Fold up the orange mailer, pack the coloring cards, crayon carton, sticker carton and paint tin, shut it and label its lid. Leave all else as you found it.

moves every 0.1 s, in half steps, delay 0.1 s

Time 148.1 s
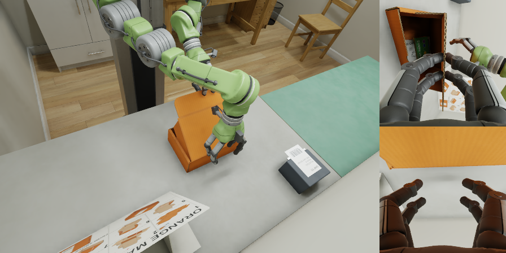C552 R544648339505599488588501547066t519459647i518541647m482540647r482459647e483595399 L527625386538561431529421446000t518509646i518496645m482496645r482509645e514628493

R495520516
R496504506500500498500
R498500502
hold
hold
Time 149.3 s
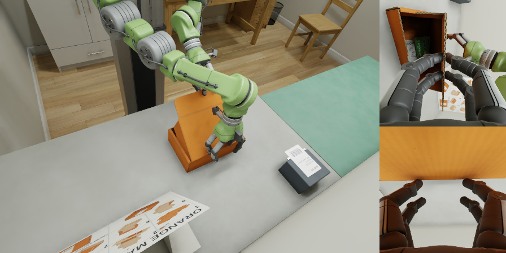C552 R543652342506599489588500547067t519459647i518542646m482540647r482459647e482597400 L527625386539556427526417450000t518509646i518496645m482496645r482509645e515629497

R499504508 L501514508452500474500
R499506508 L501518506450500474500
L502524504450500474500
L502534502450500474500t500476486i500525484m500526484r500470482
Ri500500501 L502542498452500474500
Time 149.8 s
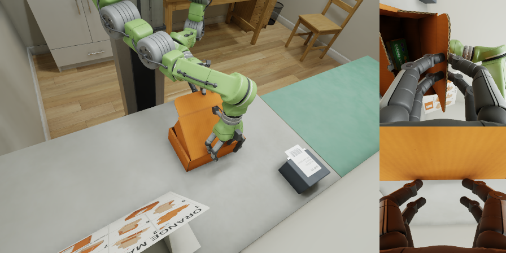C552 R543652343506599488588500547067t519459647i518541646m482540647r482459647e482598400 L527629387547508412504400493000t518510646i518497644m482497644r482510645e521636515

R498508504502500502500 L503550492454500476500
L508556479461500481500t500477487i500526483m500528482r500470482
L513556469473500486500t500482491i500520488m500521488r500477488
Rt500501499 L510540475489502493500t500494498i500508496m500508496r500492497
L503524488t500501501i500501499m500501499r500501501
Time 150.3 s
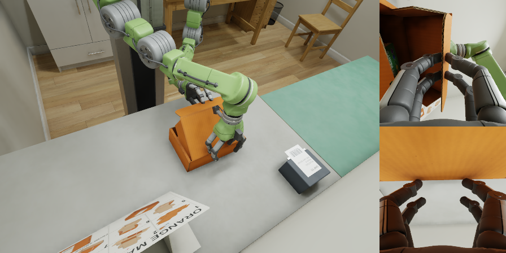C552 R544652343506599489589500546066t519458647i518540647m482540647r482459647e482597400 L529640384545475415488403522000t518509646i518495646m482495646r482509645e518641511

L500516494508500503500t500502501i500501499m500501499r500502501
R496506504 L501514492513500507500t500503500i500501498m500501498r500502501
L503512490517500509500t500502499i500500498m500500498r500502500
R498506502 L503508490521500510500t500505499i500495499m500494499r500504500
L503506492529500514500t500509500i500487500m500486500r500509500
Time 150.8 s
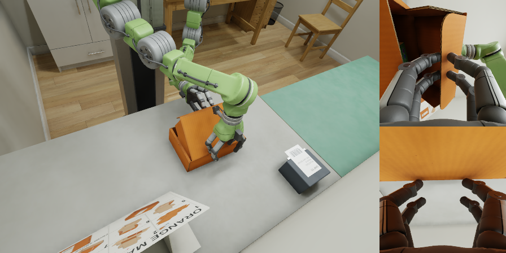C552 R543652343506599489589499546065t519459646i518541647m482540647r482459647e482597400 L530643382547487412494401511009t518515646i518491645m482491645r482517646e518641511

L502504494537498519500t500509500i500485500m500484500r500509500
Ri500501501 L500500496540498521500t500507500i500490501m500490501r500507500
L498496498540500521500t500504500i500496501m500497501r500503500
Ri500501500 L498494500542500522500t500498499i500502500m500503500r500497499
L498494500540502521500t500490498i500512497m500512497r500486497
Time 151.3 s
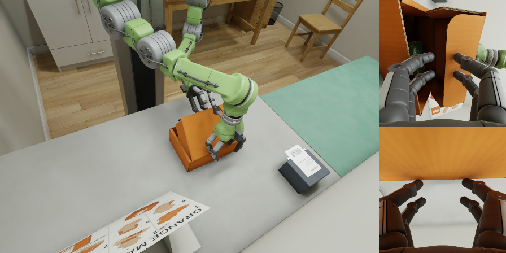C552 R544652342506599489589499546065t519459646i518541647m482540647r482459647e482597400 L530644382546527415513404476031t518525646i518478646m482479646r482528646e518637510

L496496498525502514500t500482495i500522492m500521492r500475493
Lt500481493i500525489m500525489r500471490
Lt500488496i500513495m500513495r500483495
L500498500502500500500t500513505i500482507m500483507r500513506
Lt500513505
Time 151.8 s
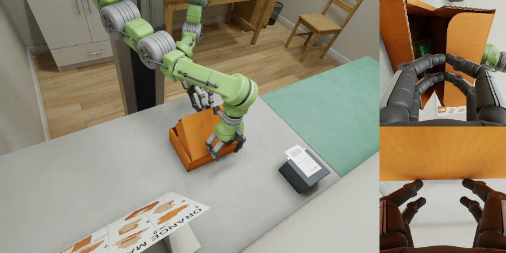C552 R544652342506599489589500546066t519459646i518541646m482540647r482459647e482597400 L530644382543539419518408465000t518510643i518495641m482494642r482509642e517636507

Lt500513505m500485505
Lt500507502r500507502
Lt500504501r500505501
hold
hold
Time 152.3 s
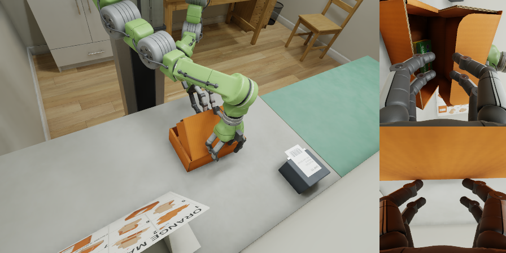C552 R544652342506599489589500546066t519459646i518541646m482540647r482459647e482597400 L530644382543539419518408465029t518524647i518479647m482479647r482522647e517636507

R498504506i500500501
R497498510500500502500 Lt500499500
R497488516
R492474525500500500500t500500501i500501501 Lt500498500
R485464533
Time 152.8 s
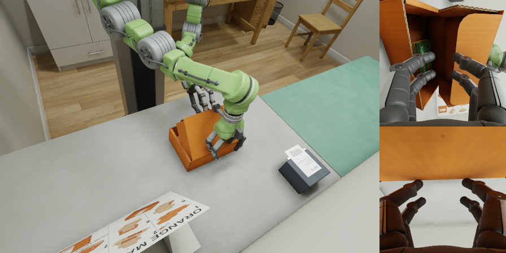C552 R543649345506599489589500546066t519459646i518541647m482540647r482459647e481598402 L530644382543539419518408465029t518524647i518479647m482479647r482522647e517636507

R481462537i500501500 Lt500498499r500501500
R481466535 Lt500498499r500501500
R488480523t500499500i500500499 Lr500501501
hold
R498502504 Lt501499500
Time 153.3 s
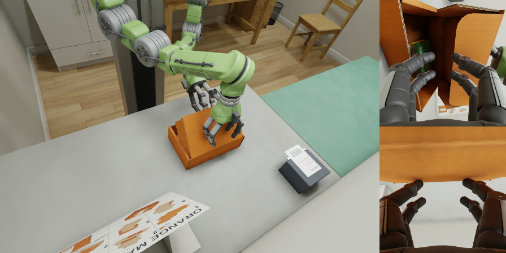C552 R540642351506599488589500546067t518459647i518542647m482540647r482459647e479600406 L530644382543539419518408465026t518521646i518479647m482479647r482520646e517636507

Ri500499500
Rt500500499 Lt500500501r500503501
L498498500t499498500i500503500m500503500r500499501
R496504506i500499500 L496498504502500502500t499496500i500505500m500505500r500496500
R495506508 L496500506506502502500t500495500m500505500r500495500
R493506509t500500501 L496504506t500495500i500505500m500505500r500495500
